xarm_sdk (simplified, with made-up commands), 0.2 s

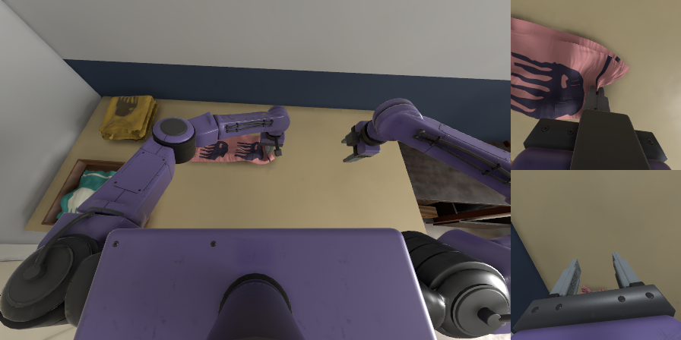R 413 -323 972, 20 -1 -98, -98 3 -20, 60. L 509 -60 814, 1 9 -100, -4 -100 -9, 3. Base. Head 0 66. Camera 108 -1 1485, 41 0 -91, 0 -100 0
right.set_servo_cartesian([413.2, -322.8, 972.0, -168.6, 0.0, -91.8])
right.set_gripper_position(540)
left.set_servo_cartesian([508.6, -59.7, 813.7, -175.0, -0.2, -2.2])
left.set_gripper_position(26)
base.move(0.0, 0.0, 0.0)
head.move(-0.1, 65.9)

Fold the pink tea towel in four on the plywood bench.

right.set_servo_cartesian([414.1, -322.6, 971.6, -168.7, 0.0, -91.8])
left.set_servo_cartesian([508.7, -57.0, 810.6, -174.3, -0.2, -2.1])
left.set_gripper_position(0)
